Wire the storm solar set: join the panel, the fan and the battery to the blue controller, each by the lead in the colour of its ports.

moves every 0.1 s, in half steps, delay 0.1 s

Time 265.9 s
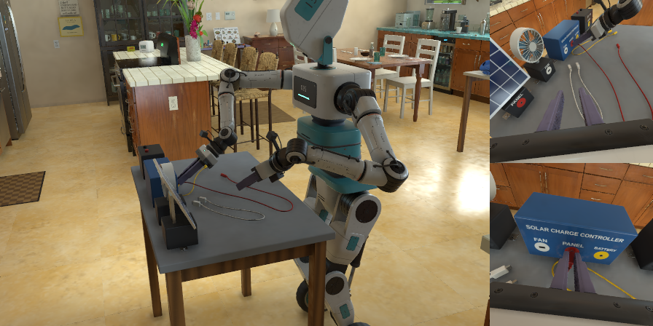C520 R426671678424561475469500595012e479584754 L492648610438560551564500577033e605630579

R473496491
R475494491
R469494490
R466494489
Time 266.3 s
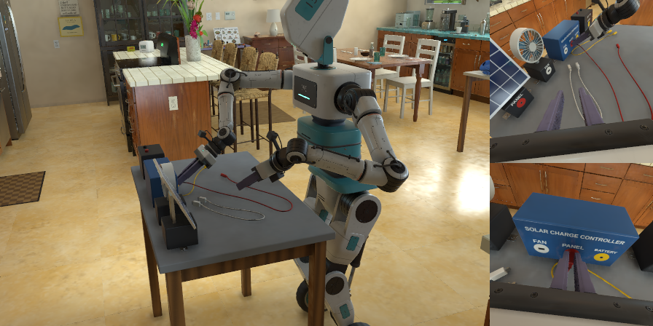C520 R425671678425562475469500595012e479584754 L492648610438560551564501577033e605630579

R462492488
R498504500500500500500
hold
hold
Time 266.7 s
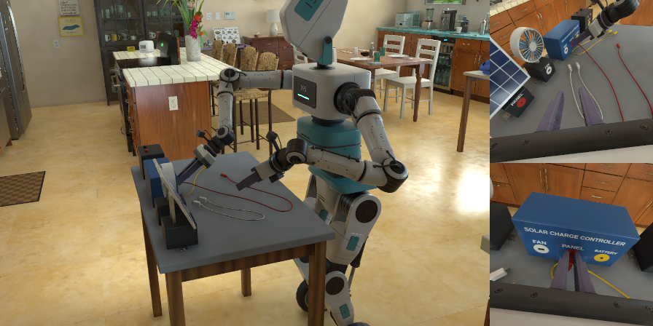C520 R425671678425562475469500595012e479584755 L491648610439560551564500577033e605630579

hold
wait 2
R502504498
R504504501
R506504501
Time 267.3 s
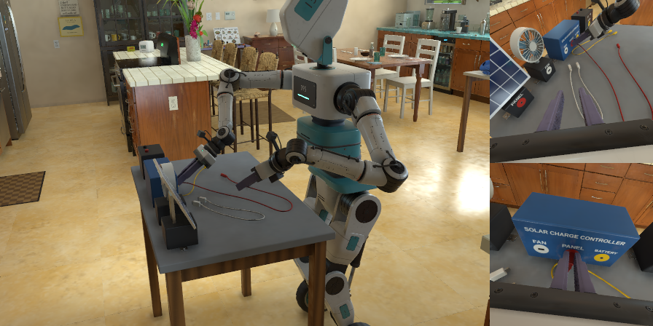C520 R425671678425562475469500595012e479585755 L492648610439560551564500577033e605630579

hold
hold
R500500500500500500500
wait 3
R500500500500500500522
hold
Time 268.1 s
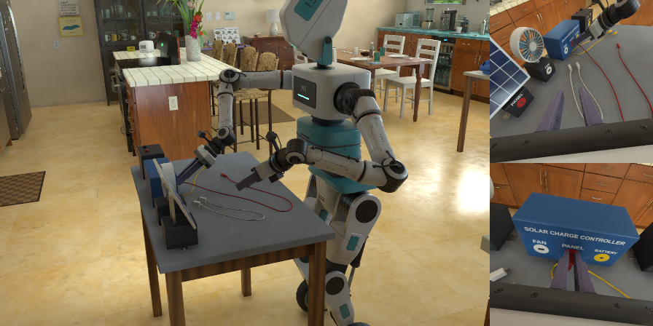C520 R425671678425561475469500595012e479585755 L492648610439560551564500577033e605630579

hold
hold
hold
hold
R502498500
